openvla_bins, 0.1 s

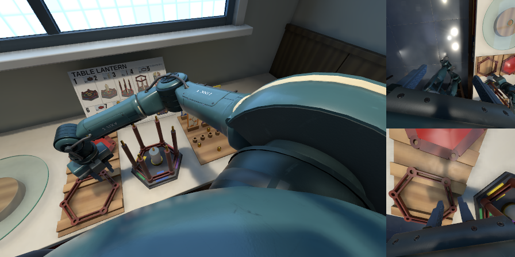R -319 164 559, 1 67 75, 62 -59 52, 34. L -422 230 25, 1 67 74, -6 -74 67, 110. Base. Head -49 48. Camera 1372, 0 -67 -74

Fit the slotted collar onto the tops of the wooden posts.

128 132 132 127 127 128 78 128 128 128 128 128 128 255 128 128 128 128 128
